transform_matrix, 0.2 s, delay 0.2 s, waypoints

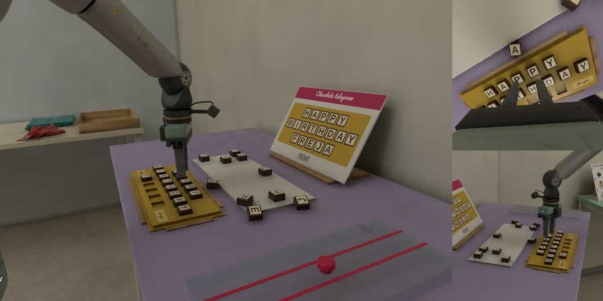R 499 327 62, 0 0 -100, -39 -92 0, 36. Camera 325 -421 322, 35 90 -27, 93 -38 -4
matrix: 0.920 -0.391 0.000 0.499 -0.391 -0.920 -0.001 0.327 0.000 0.001 -1.000 0.062; gripper: 0.036

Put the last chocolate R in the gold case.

matrix: 0.743 -0.669 -0.002 0.563 -0.669 -0.743 0.001 0.235 -0.002 0.001 -1.000 0.060; gripper: 0.037
